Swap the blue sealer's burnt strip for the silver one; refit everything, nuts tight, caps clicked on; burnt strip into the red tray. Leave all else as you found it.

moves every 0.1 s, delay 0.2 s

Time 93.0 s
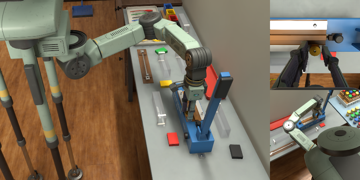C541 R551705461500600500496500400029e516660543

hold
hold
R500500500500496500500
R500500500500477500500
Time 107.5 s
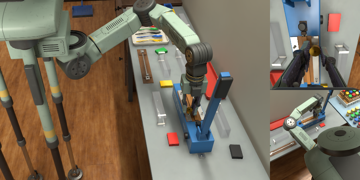C541 R551700461500600500400500493023e511644542

R501496535500540500500e491514526
R501502543500549500500e486514531
R502503546501553500500e484515531
R501504546501555500500
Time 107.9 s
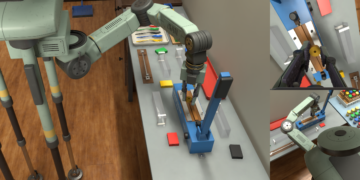C541 R551696475500600499411501545023e507649553

R501505546501555500500
R502504546501555500500e481515527
R501504545501554500500e477505525
R501504546500555501500e475502524
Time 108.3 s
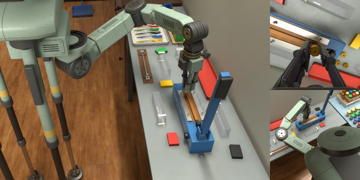C541 R552697492500600500461500592023e502656563

R501504545500554501500e479510521
R502504544500553500500e478507519
R502504544501552499500e477502517
R501504544501553500500e479507516
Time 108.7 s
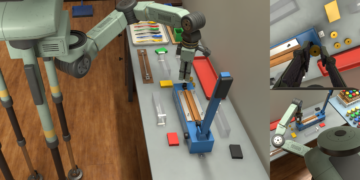C541 R553699514500600499548501588023e489660575

R501507544500553500500e482515515
R502518539500547500500e479507514
R501528532501538500500e479494510
R500536518501523500500e486499507
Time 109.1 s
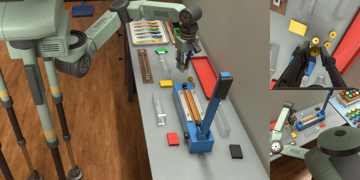C541 R553702531500600499592500539023e483663580

R500539507500510500500e493511506
R501536501
R500527500
R500518500
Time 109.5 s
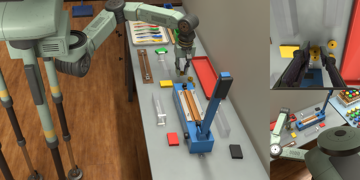C541 R554717537499600500599501511023e477664584

R500512500500500499510
R500507500500500500509
hold
hold
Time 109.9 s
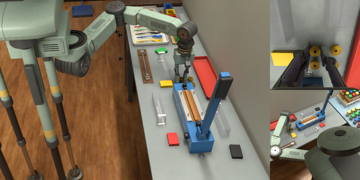C541 R554725537500600500599500511025e477668585

hold
hold
R500493500
R500485500
R500473500
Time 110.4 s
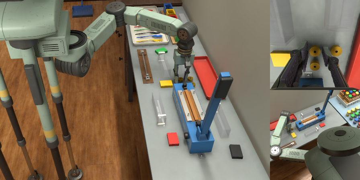C541 R554724537500600500599500511032e477668585

R500464499500498500500
R500459493500490500500
R500460485500479500483
R501471475500463500500
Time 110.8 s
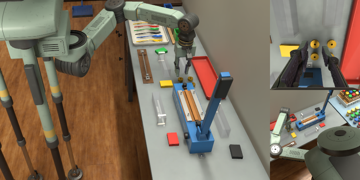C541 R554710536500600500598500517032e477661583

R502481467500450500500
R502490463500445500500
R502494462500443500500
R501496464500445500500
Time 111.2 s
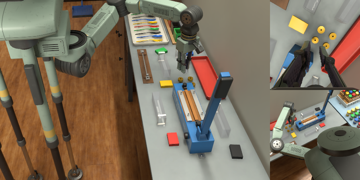C541 R554701526500600500575500566016e480653579

R501496464500445500500e515486483
R501496465499446500500e517496485
R502496464499445500500e521504485
R502496464500445500500e521503484
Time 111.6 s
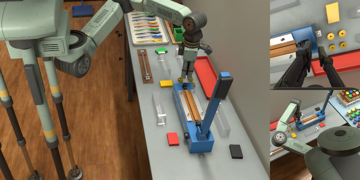C541 R555699508500600500494500600015e489644569

R502496463500444500500e521502482
R502496463500444499500e522505481
R501496464500445500500e521504480
R501497465500446500500e520502479
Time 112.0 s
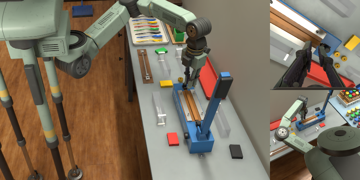C541 R555697494500600500430500571015e496644564

R502500467500449500500e515496479
R501510476500462500500
R501519484499475500500
R500520493499489499500
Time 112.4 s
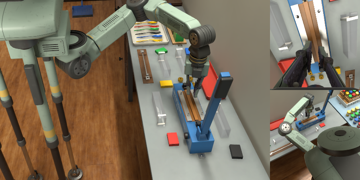C541 R556698479499600501400499499015e505644553

R500515499
R500509501500500500500
hold
hold
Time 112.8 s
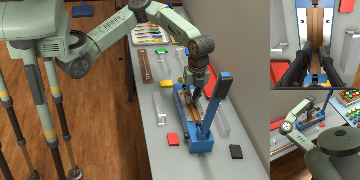C541 R556705477500600500401500489015e506646553

hold
R500502499
R500504499
R500504500
R500503500500499500500
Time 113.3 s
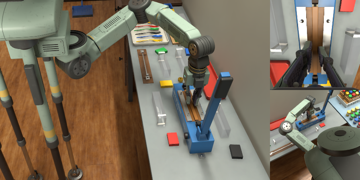C541 R556705477500600500401500489015e506646552

R500503500
hold
hold
R500500500500500500497
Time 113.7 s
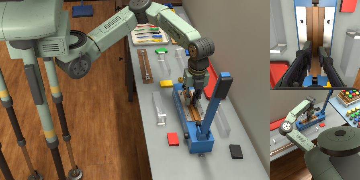C541 R556707477500600500401500488015e506646552

hold
hold
hold
R500501500
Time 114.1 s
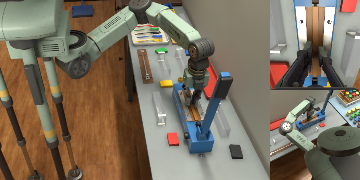C541 R556707477500600500401500488012e506647552

R500502500
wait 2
R499501500
R499500500500500500505
hold
R500499500
hold
R500500500
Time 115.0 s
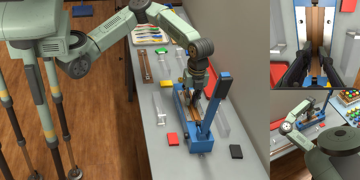C541 R556707477500600500401500488017e506646553

hold
R500501500500500500495
hold
R500501500
hold
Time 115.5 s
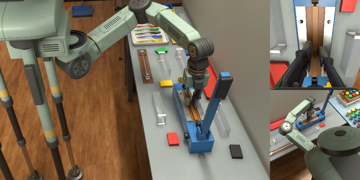C541 R556707477500600500401500488013e506646553

hold
R500501500
R500502500
R500503500
hold
R500503500
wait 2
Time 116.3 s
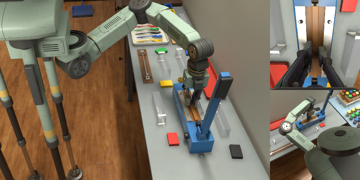C541 R556707477500600500401500488012e506647553

R500500500500500500494
R500499500500500500488
hold
hold
hold
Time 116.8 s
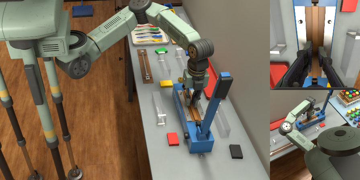C541 R556707477500600500401500488012e506647553

hold
hold
R500496500
R500493500
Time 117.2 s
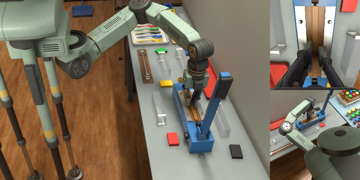C541 R556707477500600500401500488012e506647553

R500488500
R500486500
R500487500
R500491500
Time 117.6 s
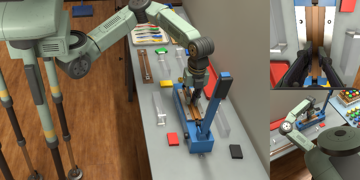C541 R556705477500600500401500488011e506645552

R500495500
hold
hold
R500497500
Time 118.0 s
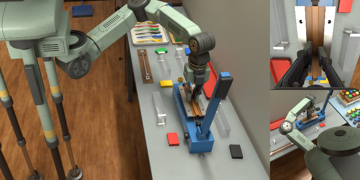C541 R556701477500600500401500488011e505644552

R499493500
R497488498500501500500
R494485495
R486487488500502500500
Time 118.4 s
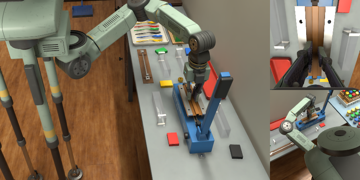C541 R555699477500600500401500488011e505643552

R478492483500504500500e501496496
R472497478500505500500e502498495
R470500475500505501500e507505493
R470500470500506501500e513510488
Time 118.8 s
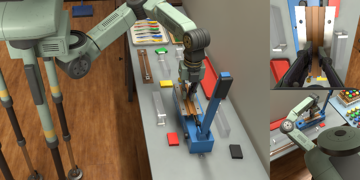C541 R548694471500600500400500493011e504640550

R474501467500506500500e515508483
R478502464500506500500
R484503462500506500500
R490503460499506501500
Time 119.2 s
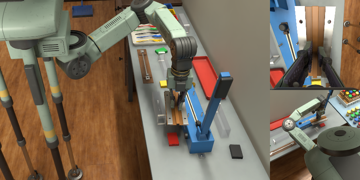C541 R536695458500600500400500501011e509643545

R495504458499507501500
R499505458500506500500
R501505458500506499500
R503505458499506499500e512506461
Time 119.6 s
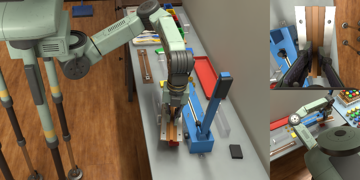C541 R533697441499600500401499511011e515642531

R504505458499506499500e511509461
R504506459499505500500
R504507459499505500500
R504514463500505499500
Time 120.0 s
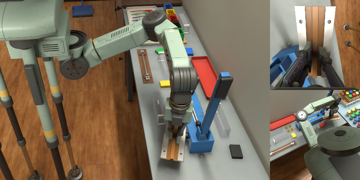C541 R534699421499600500402499520011e521645510

R504523468500504499500
R503531480499503500500
R502534491
R501531498
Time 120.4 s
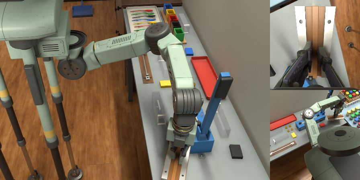C541 R535707408500600501403499525011e522648498

R500527499
R500522500
R500516500e501503500
R500511501e500499500
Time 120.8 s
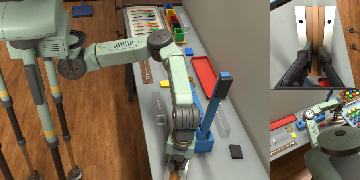C541 R536720407499600500404499526011e524655496

R500507500
hold
hold
hold
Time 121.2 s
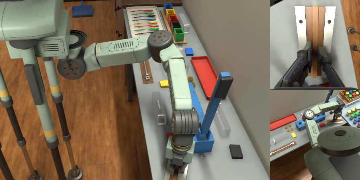C541 R536724407499600500404500526011e524656496

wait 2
R500500500500500499510
R500500500500500499504
R500500501500500500500
hold
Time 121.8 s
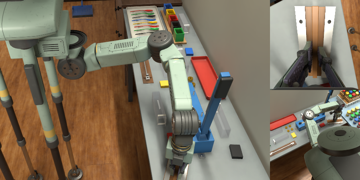C541 R536724407500600500404500526015e524656496

hold
hold
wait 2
R500494500
R500486500
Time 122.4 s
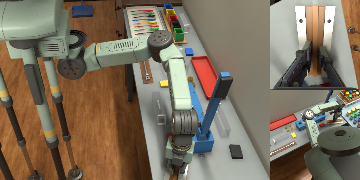C541 R536724407500600500404500526016e524656497

R500474500
R500465501
R499459506500499500500
R499461515500497500514
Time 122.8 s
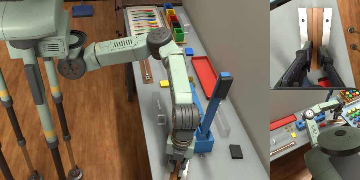C541 R536716407500600500404500526016e523653497

R498468531500495500500
R496478543500494500500
R496486552501492501500e492490549
R497491554501491501500
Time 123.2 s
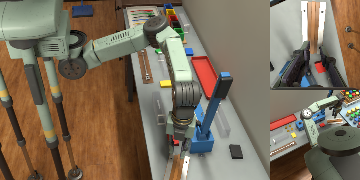C541 R535701416501600499402501521027e521644503

R502493554500491501500
R508492553500490500500
R522493544500489501500
R536496532499489501500
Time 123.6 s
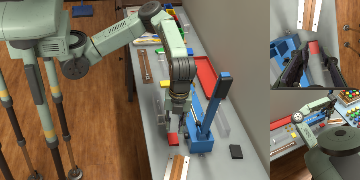C541 R535697441501600499400501507030e514640530

R546499516498490500500e503509503
R547502504498492500500e509511491
R536511498499494500500e510512488
R523519498
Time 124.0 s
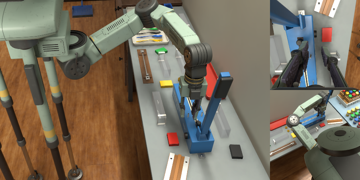C541 R550695450500600497400500493030e513641535

R510521499500498499500
R503517499
R500514500
R500512500
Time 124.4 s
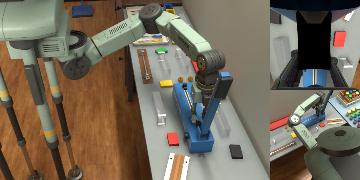C541 R559703449500600496401500488030e517647532

R500507500
hold
hold
R500500500500500500478
